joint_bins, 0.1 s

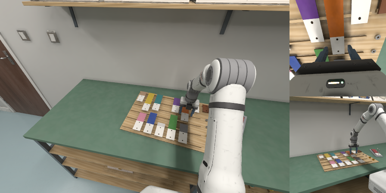R joints 0 39 96 0 45 6, 628 2 55, 0 1 -100, -11 -99 -1, 65. Torso joints 507. Base. Camera 7 167 698, 75 15 -65, 19 -98 0

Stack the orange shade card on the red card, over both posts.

128 130 128 128 126 128 150 128 128 128 128
